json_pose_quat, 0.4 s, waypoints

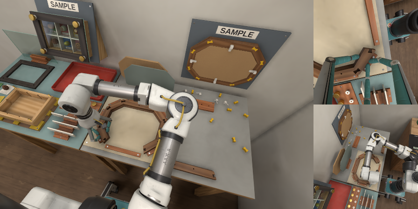R 399 95 876, 0 0 -100, -72 69 0, 28, tips 0 -31 199, 9 13 196, -8 12 196. Base. Camera 186 -238 1583, 53 13 -84, 25 -97 1
{"arm": {"position": [0.399, 0.095, 0.876], "rotation": [0.000, -0.391, 0.921, -0.001], "gripper": 0.028, "thumb": [0.000, -0.031, 0.199], "index": [0.009, 0.013, 0.196], "middle": [-0.008, 0.012, 0.196]}, "base": [0.000, 0.000, 0.000]}

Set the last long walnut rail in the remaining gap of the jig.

{"arm": {"position": [0.398, 0.094, 0.878], "rotation": [0.000, -0.395, 0.919, 0.000], "gripper": 0.066, "thumb": [0.000, -0.038, 0.199], "index": [0.037, 0.020, 0.199], "middle": [-0.036, 0.019, 0.199]}}
